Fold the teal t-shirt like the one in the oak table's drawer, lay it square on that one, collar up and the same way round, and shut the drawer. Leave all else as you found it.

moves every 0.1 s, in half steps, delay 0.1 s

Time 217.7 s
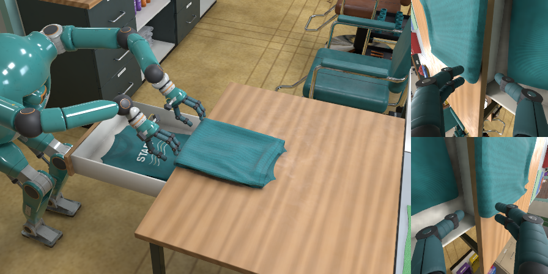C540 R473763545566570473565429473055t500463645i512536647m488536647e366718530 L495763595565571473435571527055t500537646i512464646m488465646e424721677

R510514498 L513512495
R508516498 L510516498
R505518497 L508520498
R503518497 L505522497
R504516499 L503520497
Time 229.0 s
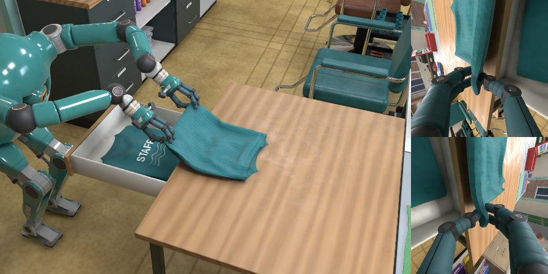C540 R471747546572563472559423477003t500496645i512516647m488518646e363712528 L492747596572563472441577524004t500505645i512485647m488483646e424715682

R494454501501502506500 L495452503
R497454503501500504500 L495452503501500504500
R496452501501500504500 L497452503501500504500
R496452501501500504500 L496452501501500504500
R496452501503500503500 L496452501501500504500
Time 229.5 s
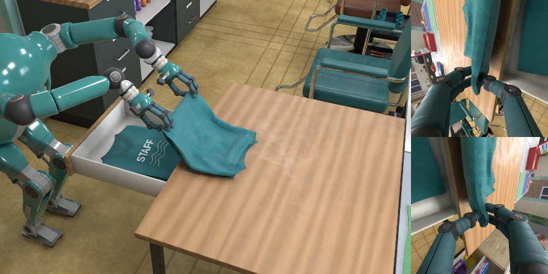C540 R470733547569567473563426475003t500496645i512515647m488518646e363704531 L490733596569567473438574525004t500505645i512485647m488483646e422707679

R496452501503500503500 L496452501503500503500
R496450501501500504500 L496452501503500503500
R496452499501500504500 L496452501501500504500
R498452500501500504500 L498452500501500504500
R498454500 L498452500
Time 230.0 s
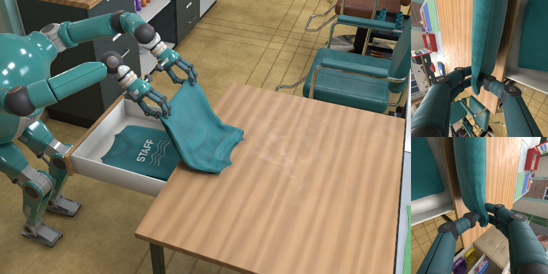C540 R469721547566570474565429474003t500496645i512515647m488518646e363700533 L490721596567570473435572526004t500505645i512485647m488483646e420702676

R498452500 L496454501
R498454500 L497454503
R498454500 L498454500
R498456500 L498456500
R498456500 L498458500
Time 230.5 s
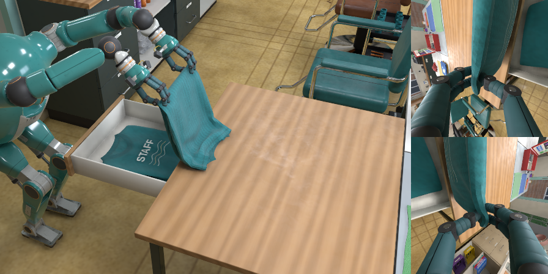C540 R468709547566571474566429474003t500496645i512515647m488518646e364694538 L489708597566570474435571526004t500505645i512485647m488483646e417696672

R498460500 L498458500
R498460498 L498458500
R498460498 L498462500
R498462500 L498464498
R498466500 L498464500
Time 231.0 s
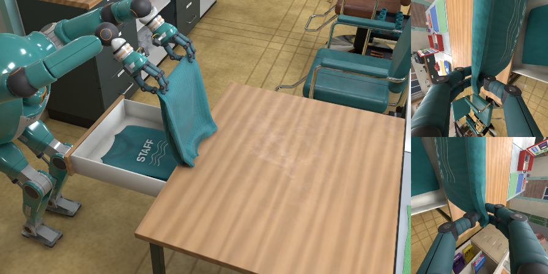C540 R468697547566571474566429474003t500496645i512515647m488518646e364689544 L488697597566570474435571526004t500505645i512485647m488483646e414691668

R498466500 L498466500
R498468500 L498468500
R500472500 L500472500
R500482500 L500484500
hold
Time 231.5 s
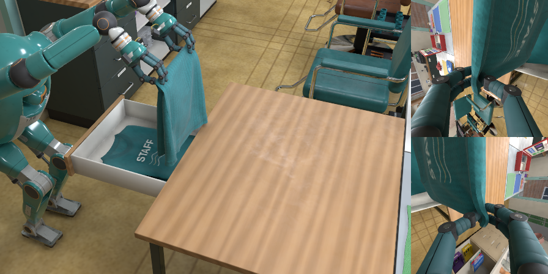C540 R467689547566571474566429474003t500496645i512515647m488518646e365685551 L488689597566570474435571526004t500505645i512485647m488483646e409686661

hold
hold
L500500502500500502500
hold
hold
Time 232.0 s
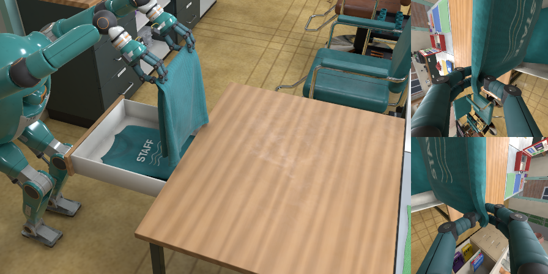C540 R467689547566571474566429474003t500496645i512515647m488518646e365685551 L488689597566571474434571526004t500505645i512485647m488483646e409686661

hold
hold
hold
hold
hold
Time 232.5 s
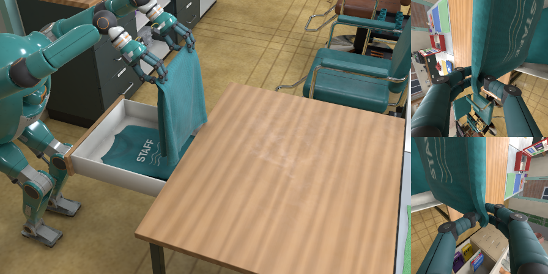C540 R467689547566571474566429474003t500496645i512515647m488518646e365685551 L488689597566571474434571526004t500505645i512485647m488483646e409686661

hold
hold
hold
hold
hold
